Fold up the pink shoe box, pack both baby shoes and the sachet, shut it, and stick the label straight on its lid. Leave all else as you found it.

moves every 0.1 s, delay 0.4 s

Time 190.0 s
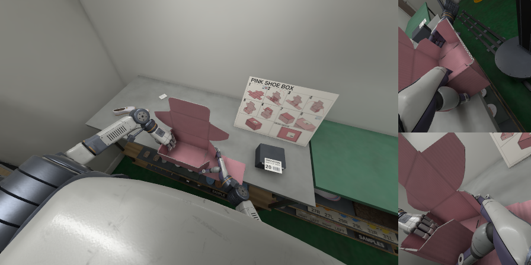C555 R506662319408514536535495593096t501483618i521630607m504630608r487631605l468629577e563635205 L454664340494600503407493537005t515450624i520430624m504431625r488430621l473410609e388605287 E521556

L497514502i500501500
L497516502t502478490
L498518502
L498521502
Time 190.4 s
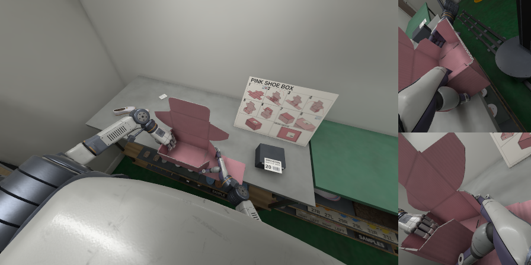C555 R506662320408514536535495593096t501483618i521630607m504630608r487631605l468629577e563636205 L454665340494600504407493537005t516451624i520430624m505431625r488431621l473410609e388606287 E521556

L498523502i500501500
L497523501
L497523501
hold
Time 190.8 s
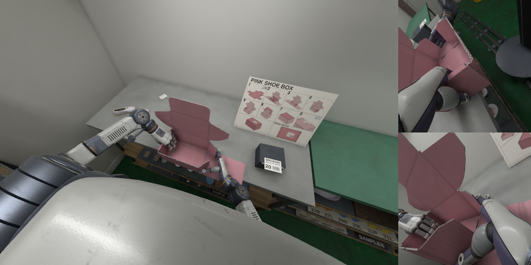C555 R506662320407514535535495594096t501484618i521631607m504630608r487631605l468629577e563636206 L454665341495600504407494537005t516451624i520431624m505432624r488431621l472410609e389606288 E521556

hold
hold
hold
hold
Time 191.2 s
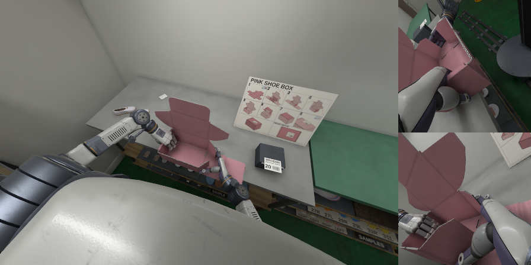C555 R506662320407514535535495594096t501484618i521631607m504630608r487631605l468629577e563636206 L454666341496600505407494537005t516452624i520431624m505432624r488432621l472410609e389606288 E521556

hold
R510512497t514483491m500491508r500490508l504488515 L498518501
R520508496m500488510r500488510l504486517 L499515502
R527505496496503507500i500498501m500494506r500491508l503490512
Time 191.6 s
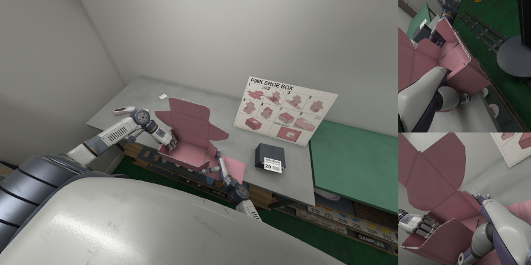C555 R506662320407514535535495594096t501484618i521631607m504630608r487631605l468629577e563636206 L454666341496600505407494537005t516452624i520431624m505432624r488432621l472410609e389606288 E521556

R528503496498502504500t503500500i500496502m500501497r500501499l500499501 L499515501
R523503499503501499500
R515503502507499493500t500506505i500496503m500502497r500501498l499501499
R508502504509498489500t500505504i500497503e498500501
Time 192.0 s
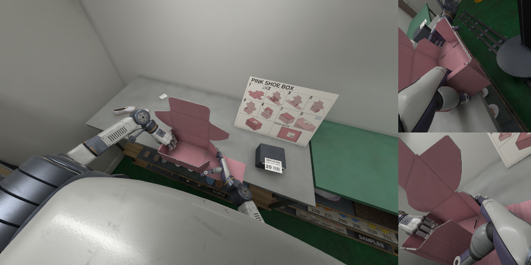C555 R511661318407512535535497594096t515469611i521629607m504623615r487621613l473617592e567635204 L455666341496600505407494537005t516451624i520431624m505432624r488431621l472410609e390606287 E521556

R504500504510497488500t500505503i500497502m500498501e501500502
R503500503507498491500t500504502i500498502r500500501
R502501503t500499501i500492507m500491508r500491507l500491508
R501501503501500498500t500505503i500491507m500490508r500489508l500490508
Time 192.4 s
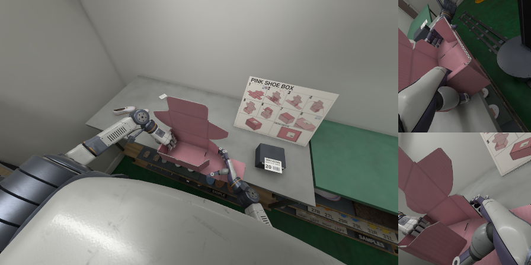C555 R517662317408518535533487593096t515475615i521625611m504626611r487622611l472619591e568634202 L454666341497600504407496537005t516451624i520431624m505432624r488431621l472410609e389606286 E521556

Rt500505503i500489508m500489508r500487508l500489509
R500502503500500500500t500506503i500490507m500488508r500487505l500490507
Rt500504502i500502499m500489506r500488503l501491506
R500502502t500504503m500488504r500489501l501491505
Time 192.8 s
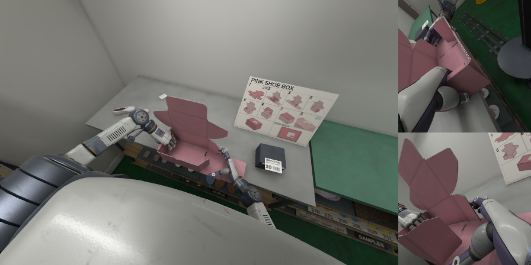C555 R518661317409523535530478593096t515477617i521620615m504621616r487618615l472614595e568634202 L454666341498600504407496536005t516451624i520430624m505431624r488431621l472410609e389606286 E521556

Rt500507503i500505496m500487501r500488500l501492504
Rt500511503m500501500r500489500l500491504
Rt500513502r500495500l500496502
Rr500495500l500496502
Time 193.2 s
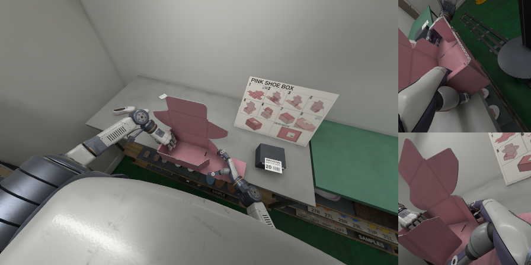C555 R518661318409523535530478593096t515484621i521614620m504607625r487602622l472601604e568634202 L454666341498600504407496536005t516451624i520430624m505431624r488431621l472410609e389606286 E521556

Rt500503500r501500500l500497501
Rt500504500
Rt500505500r500501500
hold
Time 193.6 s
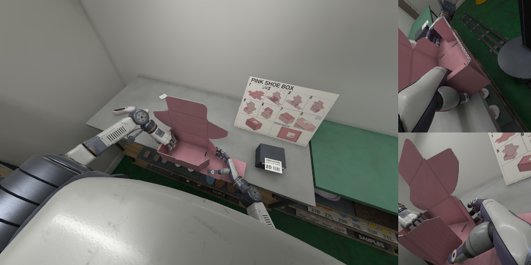C555 R518661317409523535530478593096t515497625i521617617m504606625r487592622l473593608e568634202 L454666341498600504407496536005t516451624i520430624m505431624r488431621l472410609e389606286 E521556

Rt500505500
Rt500508500i500495502m500496500r500513500l499514494
Rt500508500i500494502m500495500r500512500l499513494
Rt500507500i500494503m500495500r500508500l499509496
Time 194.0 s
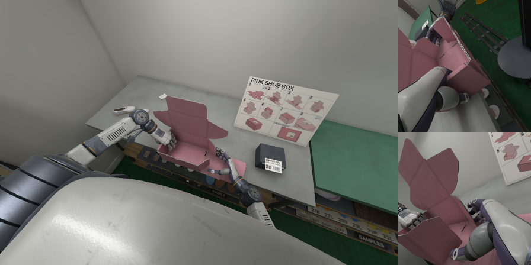C555 R518661317409523535530478593094t515503624i521618617m504607625r487593622l473590609e568634202 L454666341498600504407496536005t516451624i520430624m505431624r488431621l472410609e389606286 E521556

Rt500506500i500494504m500493501r501500500l500501500
Rt500506500i500494504m500492501r500499500l500498501
Rt500506500i500493504m500491501l500496502
Rt500507500i500493504m500491500l500495502
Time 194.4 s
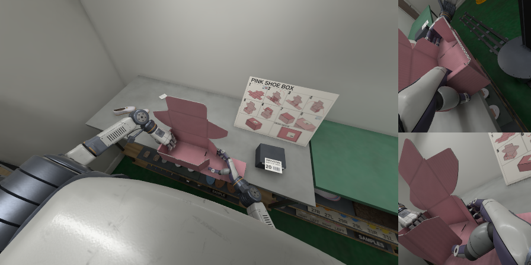C555 R518661317409523535530478593084t515510624i521613619m504605625r487604622l473601604e568634202 L454666341498600504407496536005t516451624i520430624m505431624r488431621l472410609e389606286 E521556

Rt500507499i500493503m500491500l500495502
Rt500488500i500488502m500489499r500487501l500493503
Ri500484500m500489499
Ri500485499m500491499r500490500l499498501
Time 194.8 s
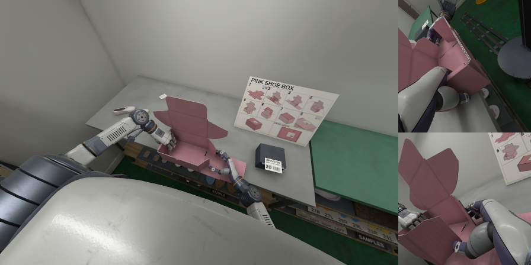C555 R518661317409523535530478593068t515518624i521605624m504598626r487603622l472597606e568634202 L454666341498600504407496536005t516451624i520430624m505431624r488431621l472410609e389606286 E521556

Ri500486498m500497500r500495499l500497501
Ri500489498m500501501
Rm500503501l500498501
hold
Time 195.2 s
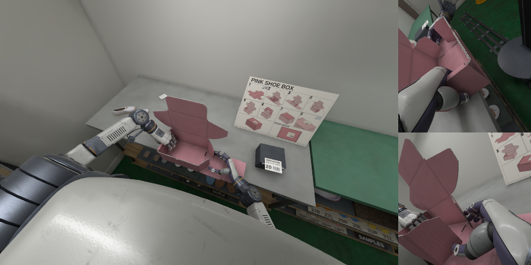C555 R518661317409523535530478593065t515508625i521591625m504585625r487591623l473592608e568634202 L454666341498600504407496536005t516451624i520430624m505431624r488431621l472410609e389606286 E521556

Ri500498501l499500500
R498502503t500497500i501502502m500503500r500503500l499503499
R491501506i501503502m500503500l499504499
R483501510i501505501l499504499
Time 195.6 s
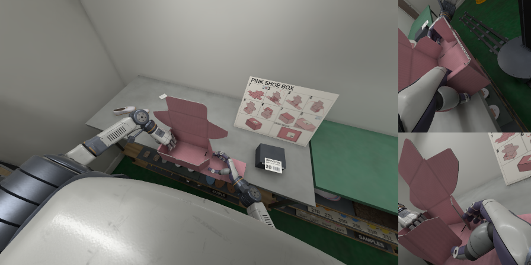C555 R518661317409523535530478593063t515506625i521583623m504587625r487588622l473589609e568634202 L454666341497600504407496536005t516451624i520430624m505431624r488431621l472410609e389606286 E521556

R477500512i500504501l499503499
R475501513i500504500
R475501513i500503500
R475501513499499500500i500503500
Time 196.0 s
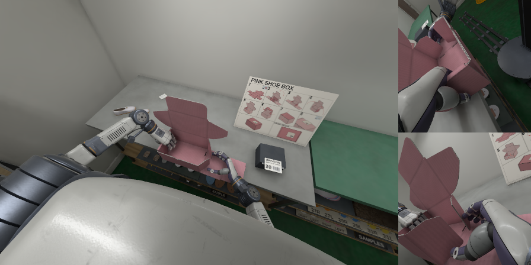C555 R515661319409523535530478593069t515504625i521586625m504590626r487591622l472592608e566635203 L454666341497600504407496536005t516451624i520430624m505431624r488431621l472410609e389606286 E521556

R473501513i500503500l500499500
R473501513500499500500i500502500
R474501512t502499500l499498501
R478501511l499497501e491502511
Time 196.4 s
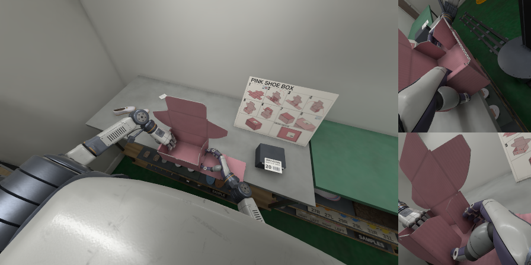C555 R507661322409523535530478593072t514503624i521589626m504590626r487591622l472594607e562636206 L454666341498600504407496536005t516451624i520430624m505431624r488431621l472410609e389606286 E521556

R486501508i500499500m500502500e497501508
Re500500504
Rt501498500l500501500
R500502503l500502500
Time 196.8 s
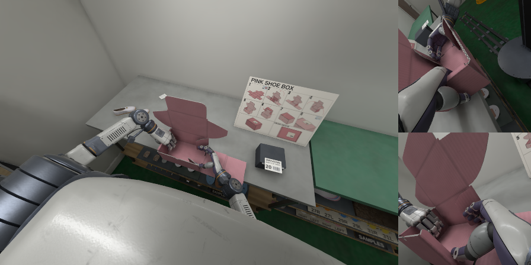C555 R497661326409523534529477593071t515504625i521591626m504589625r487591622l472593608e556637212 L454666341498600504407497536005t516451624i520430624m505431624r488431621l472410609e389606286 E521556

Rl500501500
R506501501498500500500t500499500
R518501497497500501500r500499500
R531500493496500502500
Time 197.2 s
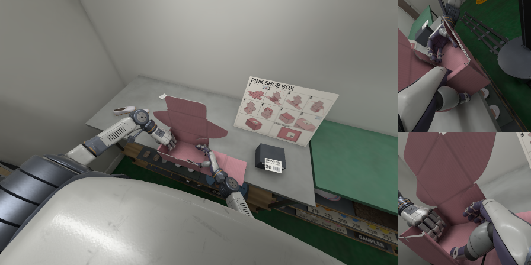C555 R496661326409523534529477593071t515504625i521590626m504590625r487591622l472592608e556637213 L454666341498600504407497536005t516451624i520430624m505431624r488431621l472410609e389606286 E521556

R541500489495500502500
R544498485494501502500m500501500
R544497479494502503500
R539496468493504505500m500499500 L500514500
